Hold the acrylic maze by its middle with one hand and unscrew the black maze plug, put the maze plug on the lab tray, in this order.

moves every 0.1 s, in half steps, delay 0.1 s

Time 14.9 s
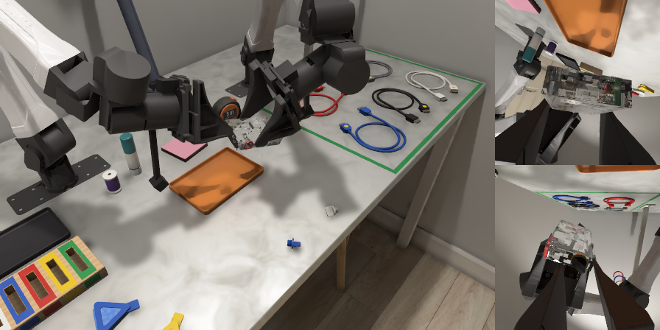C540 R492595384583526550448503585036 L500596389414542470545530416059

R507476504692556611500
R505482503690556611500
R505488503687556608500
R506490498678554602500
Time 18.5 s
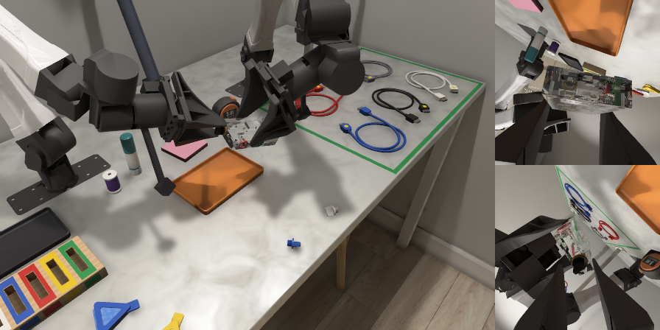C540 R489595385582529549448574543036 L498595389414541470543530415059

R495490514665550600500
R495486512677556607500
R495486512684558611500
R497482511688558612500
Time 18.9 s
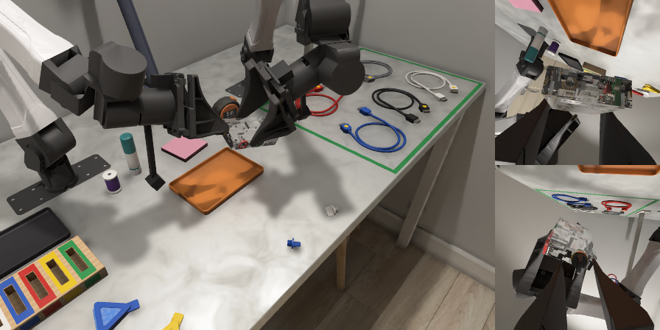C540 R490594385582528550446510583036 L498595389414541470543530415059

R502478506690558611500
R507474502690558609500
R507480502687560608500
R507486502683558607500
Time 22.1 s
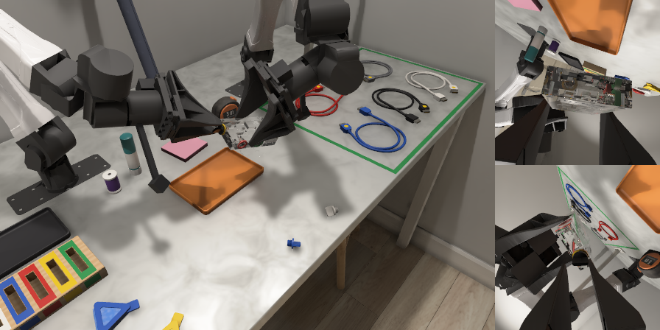C540 R488593384583530548453583530027 L498595389414541470543529415059

R499498502527508516500
R494504508571522543500
R490502511615536569500
R491496515647546588500
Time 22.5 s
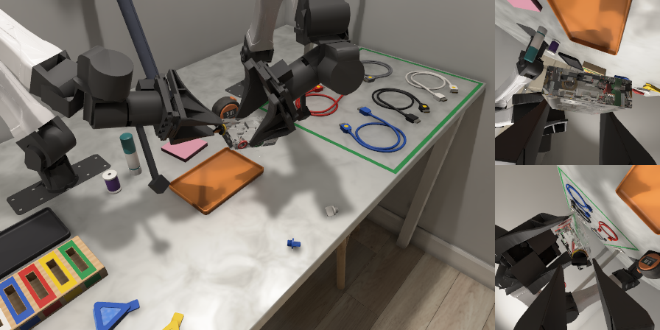C540 R488594385582530548449575542036 L498595389414541470543529415059

R493488514668554599500
R493486514678558604500
R495486514686560609500
R499482511690560609500
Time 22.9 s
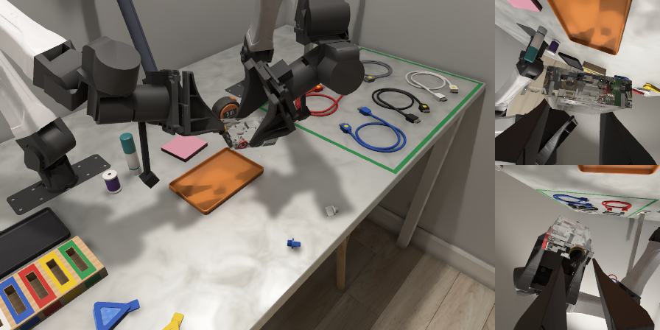C540 R488592384583529548447511584036 L498595389414541470543529415059

R504478507689560608500
R507474502689562608500
R507480502687562606500
R504486501685562605500
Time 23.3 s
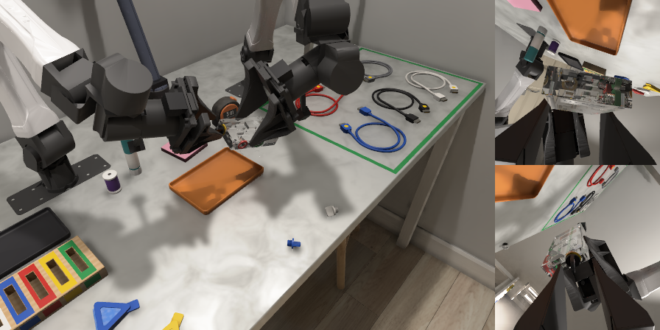C540 R488593384582530549484430570036 L498595389414541470543529415059

R506490498675560599500
R505496495663556592483
R498508499641548581500
R494514502614538565468
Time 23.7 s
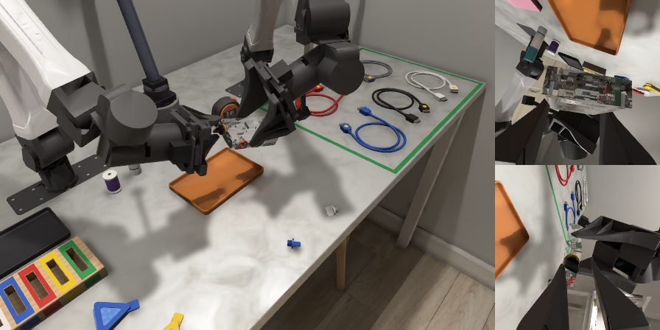C540 R489594384582530548530405508019 L498595389414541470543529415059

R498502501580526543500
R496500501
hold
hold
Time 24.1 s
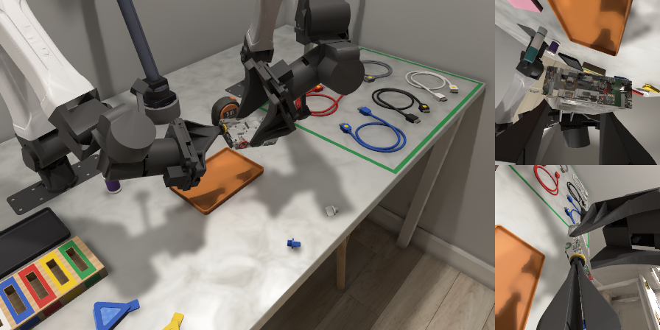C540 R489595384582530548545414477003 L498595389414541470543530415059

hold
R498500501466486480500
R500498500421470459500
R501500496379456434500
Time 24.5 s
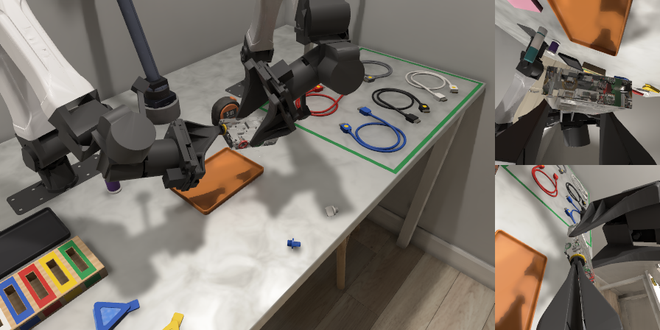C540 R488595384582530548544412480003 L498595389414541470543529415059

R504498493348444418500
R507496486330440404500
R510494483320436398500
R508498481315434395500
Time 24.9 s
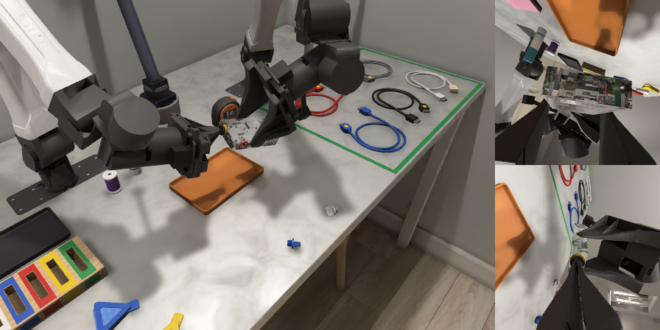C540 R488595384582531548510409541003 L498595389414541470544529415059

R504502482314432396500
R504500482312432396500
R506496482312434396500
R512486482313436394500
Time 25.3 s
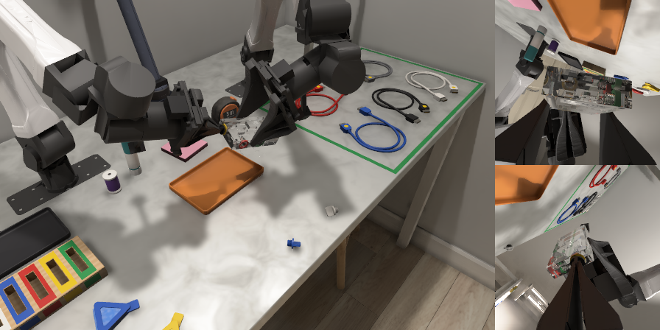C540 R488594384582531548462466586003 L498595389413540470543529415059

R514478484314438391500
R513474488319440392500
R511472493328442396500
R505476497352450409500
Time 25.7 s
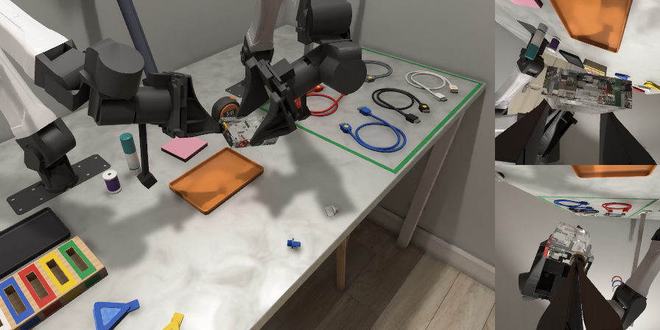C540 R488594384582531548443545569003 L498594389413539470543529414059

R502484499382460428524
R500486500414472448500
hold
hold
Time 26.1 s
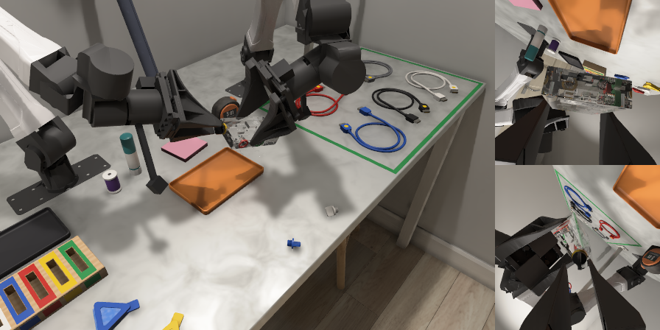C540 R488593384583530548452581532027 L498595389414540470543529415059

R502494501485496489509
R497502505529508515500
R492508508574522545500
R489508513615536569500
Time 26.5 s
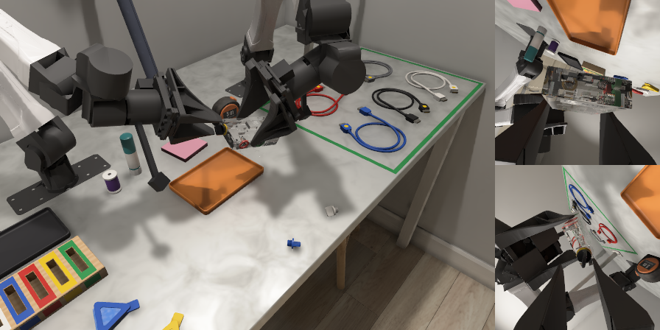C540 R488593384583530547452582532036 L499595389414541470544529415059

R491502515649548587500
R494490516668556597500
R494484516678560602500
R495484514685562607500
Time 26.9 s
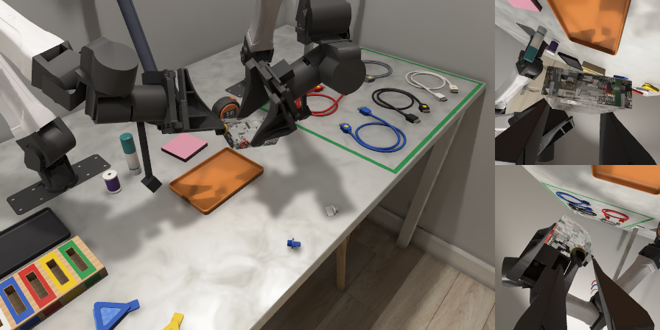C540 R488592384583530548444532577036 L499595389414541470544529415059

R499482511687562608500
R503478505689562608500
R509474502689562606500
R507480502689562606500
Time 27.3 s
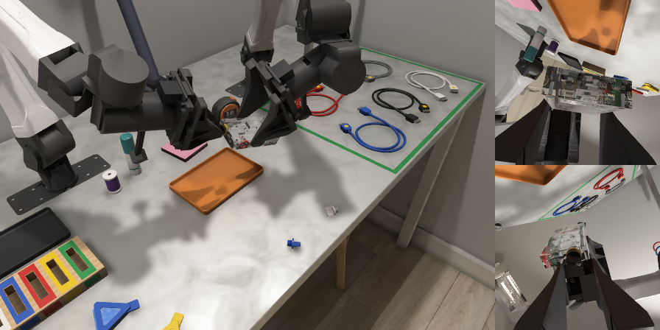C540 R488593384582530548472448581036 L499595389414541470544529415059

R505486503685562605500
R506490498677562598500
R505494497664558591483
R498508499641548581500
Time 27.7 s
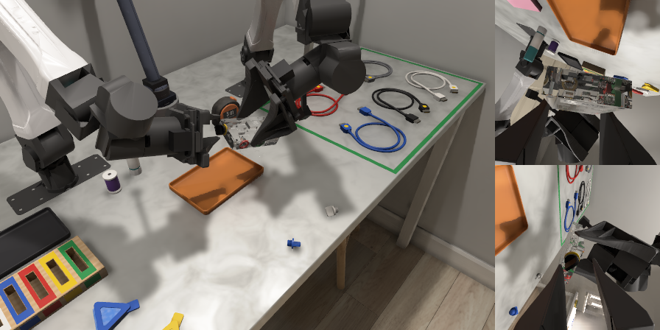C540 R489593384583530548520405525034 L499595389414541470544529415059

R494514502612538566466
R497504503580524543500
hold
hold
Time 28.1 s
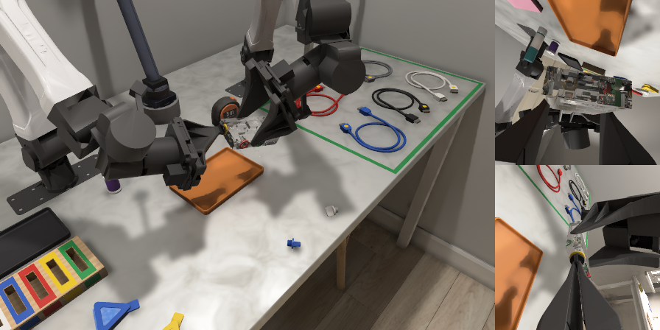C540 R488595384582531548544412481003 L499595389414541470544530415059

hold
hold
R499496504468486479500
R502496506424470456500
